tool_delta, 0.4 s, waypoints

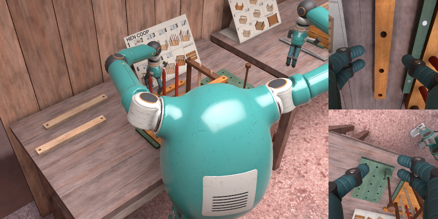R 545 854 1303, -1 100 0, -48 0 -88, 41, tips 0 -30 145, 12 28 147, -12 29 146. L -60 1116 1451, -1 100 0, 64 0 -77, 55, tips 0 36 146, 12 -35 147, -12 -35 147. Base. Camera 1179, -1 65 76, 100 1 0

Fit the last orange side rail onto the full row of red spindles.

R500500500500500500501t500500500i500501500m500501500 L502500509500500500494t500495500i500505500m500505500 B500500500
